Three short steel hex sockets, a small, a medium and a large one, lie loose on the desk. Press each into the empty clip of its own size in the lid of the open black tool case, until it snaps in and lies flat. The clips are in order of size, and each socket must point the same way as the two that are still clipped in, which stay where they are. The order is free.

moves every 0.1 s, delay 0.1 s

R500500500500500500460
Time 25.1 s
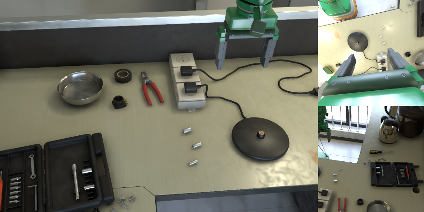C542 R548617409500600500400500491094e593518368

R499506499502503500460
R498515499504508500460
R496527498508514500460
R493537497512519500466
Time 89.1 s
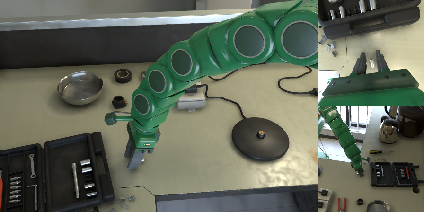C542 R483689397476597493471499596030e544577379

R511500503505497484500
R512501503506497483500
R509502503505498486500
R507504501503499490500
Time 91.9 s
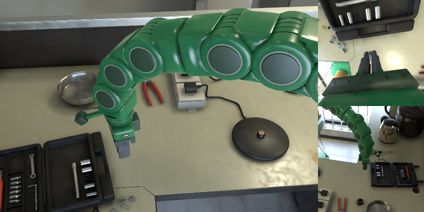C542 R472676390500600500469500595010e529578366

R458501478500502500500
R463501482501502500500
R474506488
R481510491500501501500
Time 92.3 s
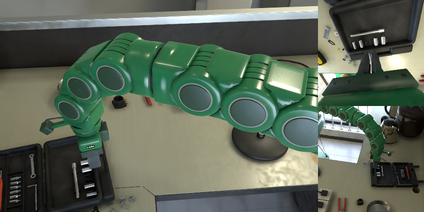C542 R457678383501600500471500596010e519591359

R490516495
R497519497
R500518499
R501513500
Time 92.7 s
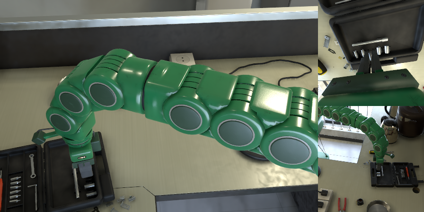C542 R456685382500600500472500596010e517598359

R501507501
hold
R500500500
hold
hold
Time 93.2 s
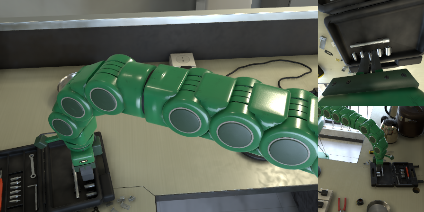C542 R456686382500600500472500596010e517599359

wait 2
R499501499
R499502499
R500503499
R500502500500500500503
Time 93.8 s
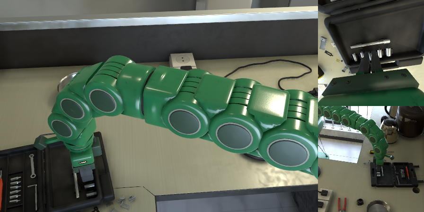C542 R456687382500600500472500596011e516600359

R500498500
R500494500500500500494
R500494500
R500497500
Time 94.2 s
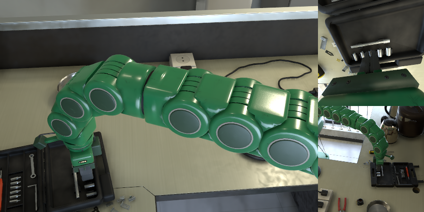C542 R455686382500600500472500596004e516599358

hold
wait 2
R500502500500500500495
R500504500
R500506500
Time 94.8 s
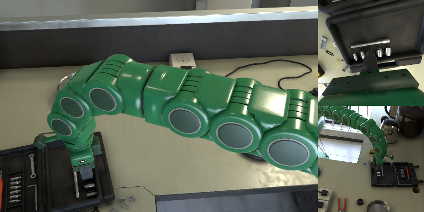C542 R455687382500600500472500596000e516600359

R500507500
R500508500
R500509499
R501511499
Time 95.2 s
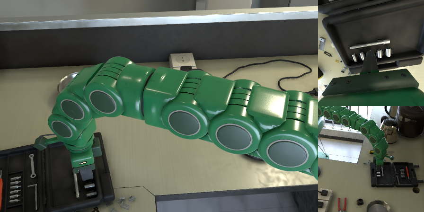C542 R455687382500600500472500596000e516601359

R501513499
hold
hold
R501504499
R500497499499500500515
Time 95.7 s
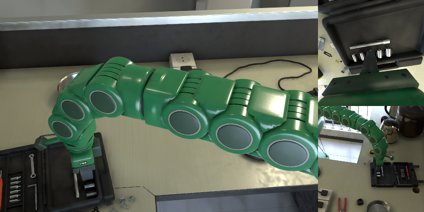C542 R455687382500600500472500596000e516600359

R496495498498500506500
R492495498497500512500
R490495497495500516500
R489494496494500518500
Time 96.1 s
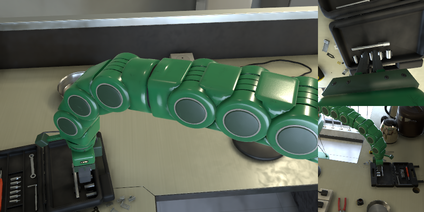C542 R452686381482598494472500596015e521592361

R492498497496500514500
R495500499498500509500
R497504500499500505500
R500507500
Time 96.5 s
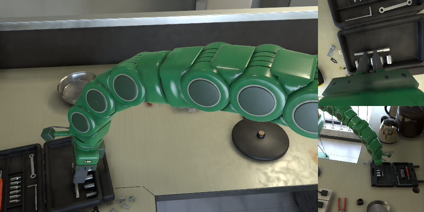C542 R450686380471595492472500596015e525589363

R500505500
hold
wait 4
R501500500500500500493
hold
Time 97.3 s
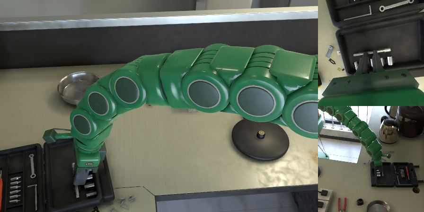C542 R450688380471595492472500596015e525590364

R500500500
hold
hold
hold
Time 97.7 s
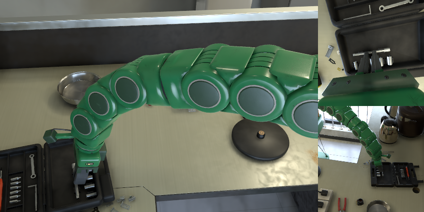C542 R450688380471595492472500596010e525590364

R500498500
R500496500
R500496500
hold
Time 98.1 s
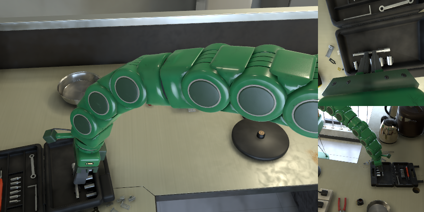C542 R450687380471595492472500596010e525589364

hold
R500500500
R500503500500500500505
hold
hold
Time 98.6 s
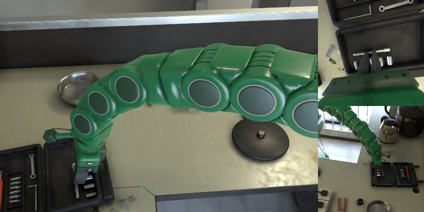C542 R450688380471595492472500596015e525590364

hold
hold
R499496500
R499492501500500500503
R498490503
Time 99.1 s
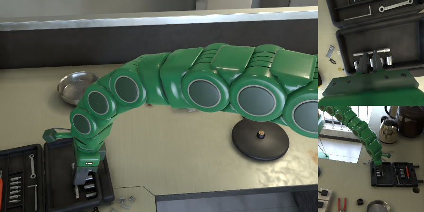C542 R450686380471595492472500596016e525589364

R497491508501500501500
R495495518501500503500
R494498526502501504500
R494501525502501504500
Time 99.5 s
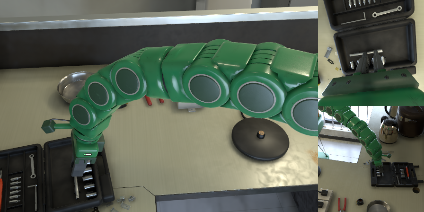C542 R448684388467594494473497596018e526590367

R494503518502500503500
R497507511
R499509503
R500507500
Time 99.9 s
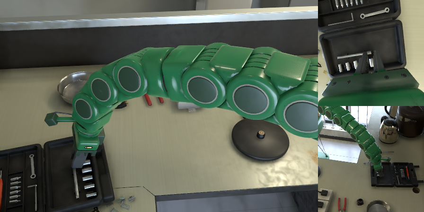C542 R446687393465594495473495596018e525594370

R500502500500500501500
hold
hold
hold
R500501499
